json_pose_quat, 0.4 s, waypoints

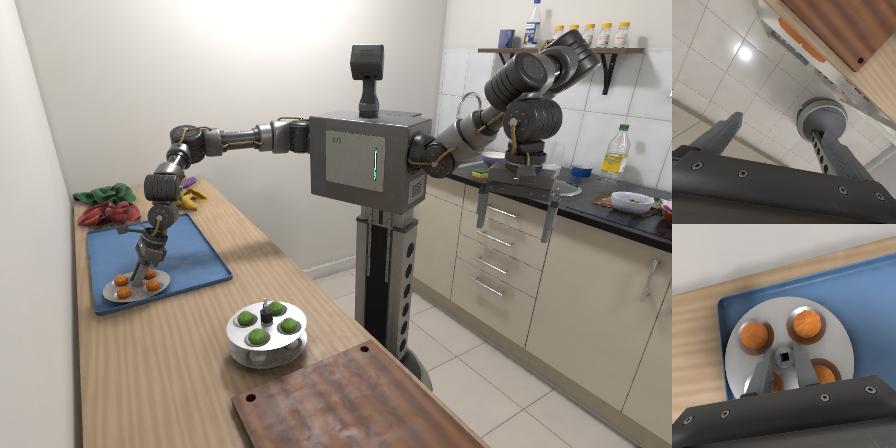R 678 -394 31, 46 -21 -86, -41 -91 0, 26. L 388 528 320, 0 0 -100, 0 -100 0, 110. Base. Camera 1187 655 643, -76 -52 -39, -57 82 0
{"right": {"position": [0.678, -0.394, 0.031], "rotation": [0.054, 0.944, -0.202, 0.254], "gripper": 0.026}, "left": {"position": [0.388, 0.528, 0.320], "rotation": [0.000, 1.000, 0.000, 0.000], "gripper": 0.110}, "base": [0.000, 0.000, 0.000]}

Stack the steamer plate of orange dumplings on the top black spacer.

{"right": {"position": [0.678, -0.393, 0.051], "rotation": [0.054, 0.944, -0.202, 0.253], "gripper": 0.021}, "left": {"position": [0.388, 0.527, 0.320]}}
